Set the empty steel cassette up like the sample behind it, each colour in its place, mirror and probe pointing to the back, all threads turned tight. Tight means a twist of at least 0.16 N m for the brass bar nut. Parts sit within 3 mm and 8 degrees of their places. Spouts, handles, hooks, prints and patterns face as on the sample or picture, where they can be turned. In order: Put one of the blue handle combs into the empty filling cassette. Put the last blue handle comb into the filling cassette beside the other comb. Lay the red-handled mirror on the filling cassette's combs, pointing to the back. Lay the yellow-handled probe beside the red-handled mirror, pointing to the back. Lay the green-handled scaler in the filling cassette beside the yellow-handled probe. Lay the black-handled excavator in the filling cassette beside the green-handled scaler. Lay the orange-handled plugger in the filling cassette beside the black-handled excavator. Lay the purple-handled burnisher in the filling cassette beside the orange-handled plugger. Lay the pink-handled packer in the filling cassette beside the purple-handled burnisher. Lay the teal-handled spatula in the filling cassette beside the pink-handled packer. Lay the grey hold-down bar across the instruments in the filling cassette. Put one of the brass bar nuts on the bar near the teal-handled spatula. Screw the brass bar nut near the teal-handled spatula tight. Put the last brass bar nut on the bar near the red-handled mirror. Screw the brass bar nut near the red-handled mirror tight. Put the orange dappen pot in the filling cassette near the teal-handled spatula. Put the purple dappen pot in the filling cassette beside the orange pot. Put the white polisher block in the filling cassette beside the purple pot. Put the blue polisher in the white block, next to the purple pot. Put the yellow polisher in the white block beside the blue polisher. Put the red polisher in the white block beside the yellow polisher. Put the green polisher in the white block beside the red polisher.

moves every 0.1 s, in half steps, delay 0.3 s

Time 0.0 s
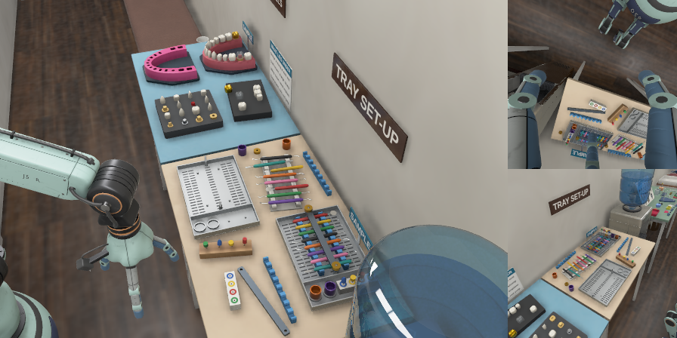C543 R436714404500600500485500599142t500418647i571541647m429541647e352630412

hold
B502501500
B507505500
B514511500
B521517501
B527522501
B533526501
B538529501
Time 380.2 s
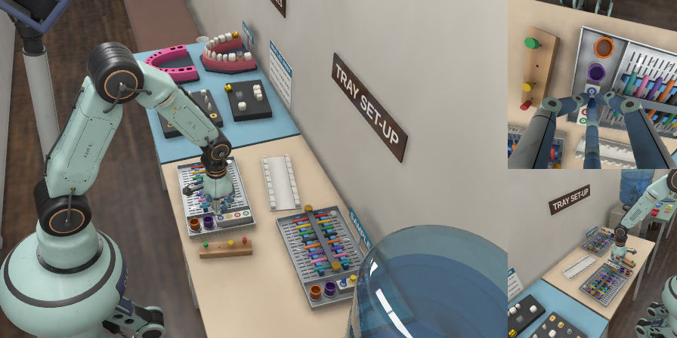C543 R467776509499600501505499600008t500487646i510506646m490505646e423643483

R500512500
R500512500
R500498500
hold
hold
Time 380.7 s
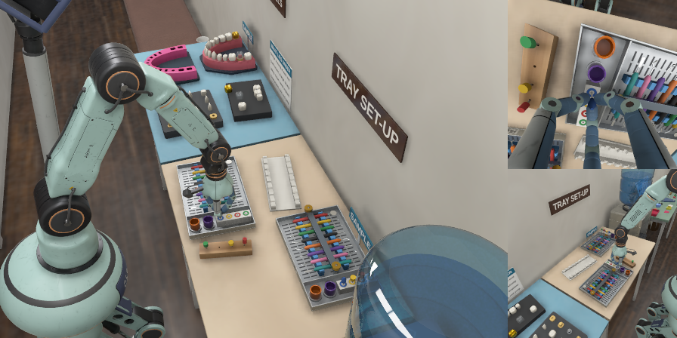C543 R467778509499600503505498600008t500487645i510506645m490505646e424643484

hold
R500500500
hold
hold
Ri491493495m510494494
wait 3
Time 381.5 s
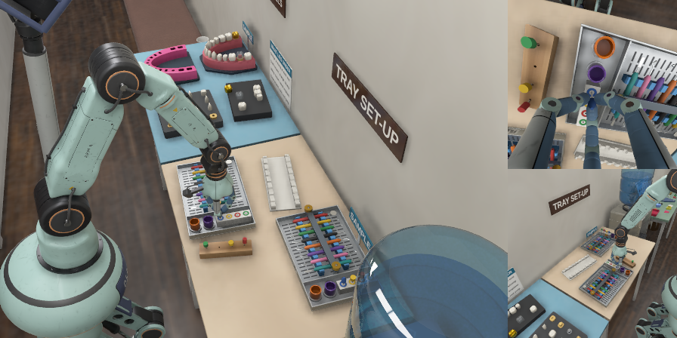C543 R467777509499600502505498600008t500487646i510506645m490505646e423643483

R500492500
R500486500498500499500
hold
R500502500498500501500
R502506501
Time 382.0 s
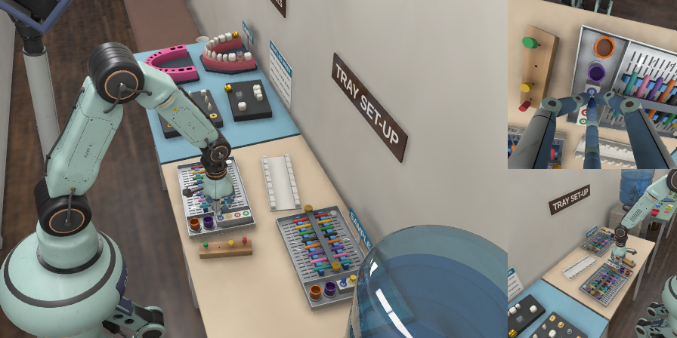C543 R467776509499600502505498600008t500487646i511506646m490505646e422642483

hold
hold
hold
hold
hold
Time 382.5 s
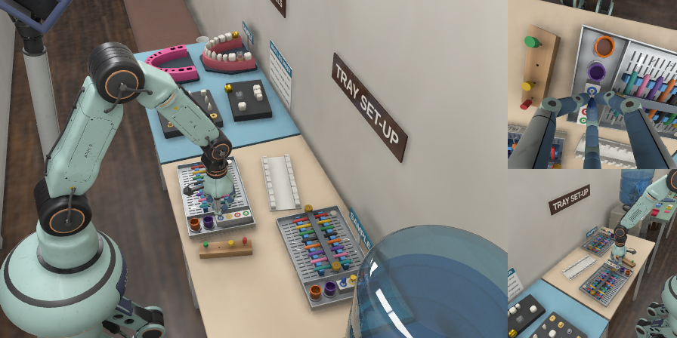C543 R467776509499600501505499600008t500487646i511506646m490505646e423643483

R500504500
R498510499499500504500
R498512499
R500512500
R500500500
R500498500
hold
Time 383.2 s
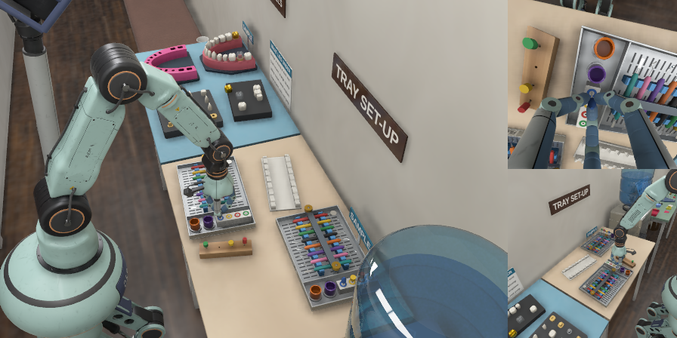C543 R467777509497600500505500600008t500487646i510505646m490505645e425644484

hold
hold
hold
hold
hold
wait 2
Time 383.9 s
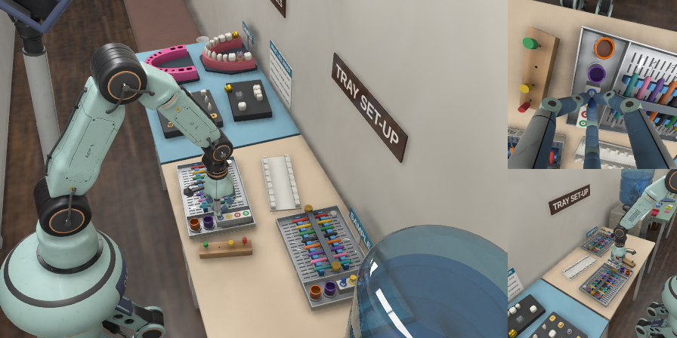C543 R467777509497600500505500600008t500487646i511505646m490505645e424644484

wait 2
R502500501
hold
R502500501
hold
R501500502
hold
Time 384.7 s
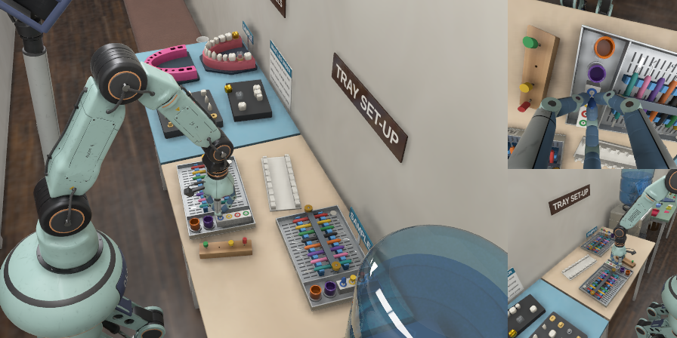C543 R467777509497600500505500600008t500487646i511505646m490505645e424644484

hold
R500502500
hold
hold
R501502498
hold
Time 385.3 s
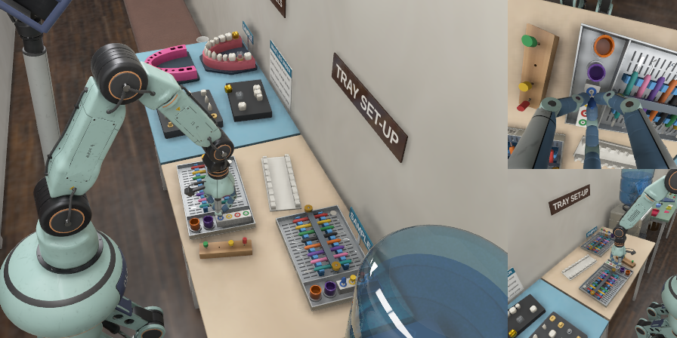C543 R467777509497600500505500600008t500487646i511505646m490505645e425644484

R500500500
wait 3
R500502500
R500508500
R500512500
R500512500
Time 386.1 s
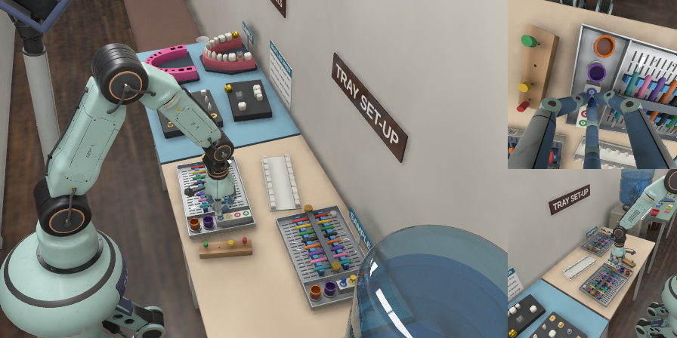C543 R468778509497600500505500600008t500487646i511505646m490505645e425644484

R500510500
R500510500
R500508500
hold
hold
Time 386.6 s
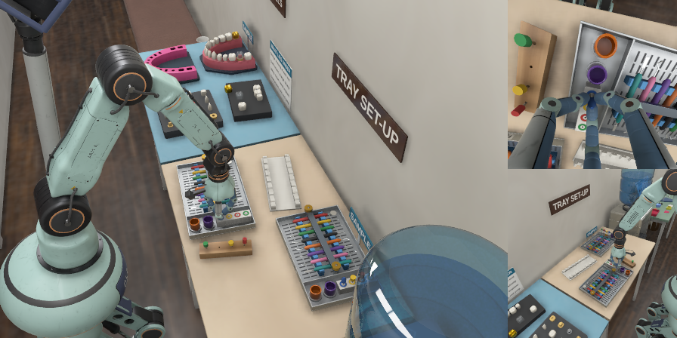C543 R468781509497600500505500600008t500487646i511505646m490505645e427646485

Rm508495495
Rt500504499i495497498m504498498
Rt500499500i501500500m499500500
Rt500498500i502501500m498501500
Rt500496500i503502500m497502500
hold
Rt500499500i503501500m497502500
Rt500499500i502502500
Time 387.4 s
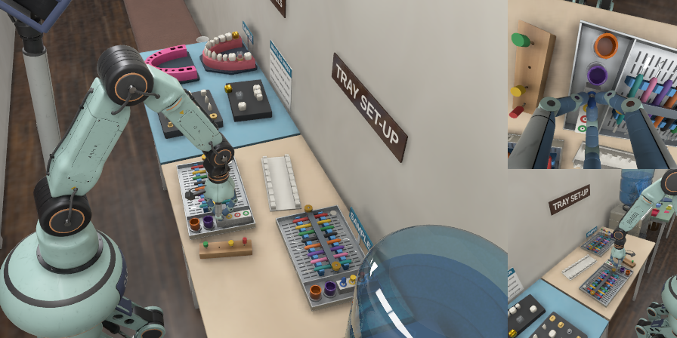C543 R468781509497600500505500600013t500484646i513507646m488506646e427646485

Rm498502500
Rm498501501
Ri501501501
Rm499501501
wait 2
R500490500
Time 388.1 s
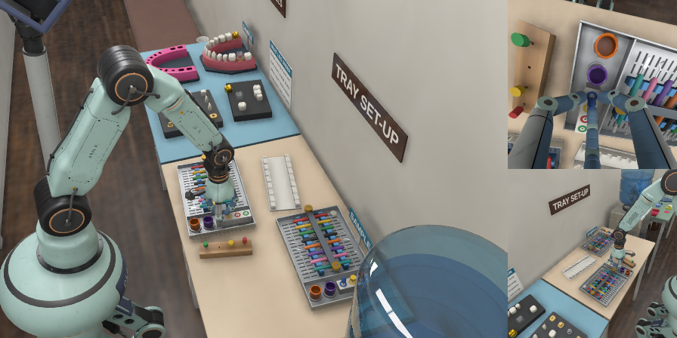C543 R468781509497600500505500600021t500482646i516509647m484509647e427646485

R501474498
R504454485502498501500
R510442463502496499500
R520452437501492496500
R527476412502490494500
R527500404504490495500
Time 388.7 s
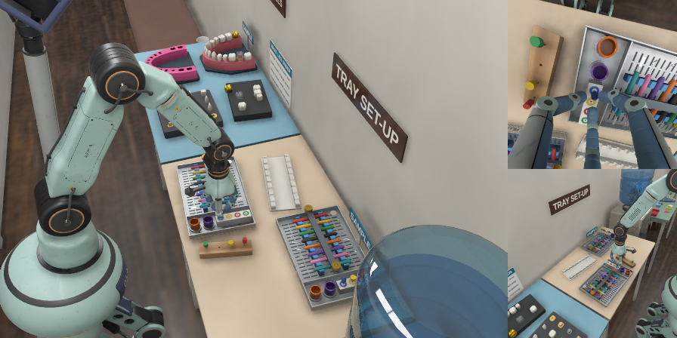C543 R468774507497600501504499600021t500482646i516509647m484509647e424643483

R523520413503490497500
R518528438501492496500
R511526468
R503518488498498499500
hold
